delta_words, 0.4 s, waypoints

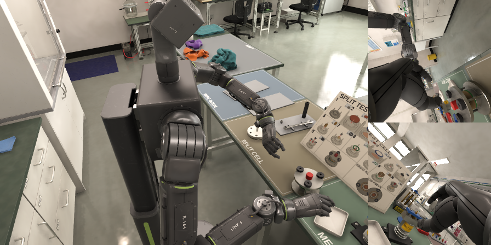R 385 700 435, 81 59 1, 59 -81 1, 24, tips 12 14 104, 13 65 105, 5 36 62, -8 33 56, -18 33 50. L 326 700 688, 63 57 -52, 64 0 77, 23, tips 13 -14 104, 13 -63 105, 6 -37 62, -8 -34 55, -18 -33 50. Base. Camera 852, -5 60 80, 100 8 0

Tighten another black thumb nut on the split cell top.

done
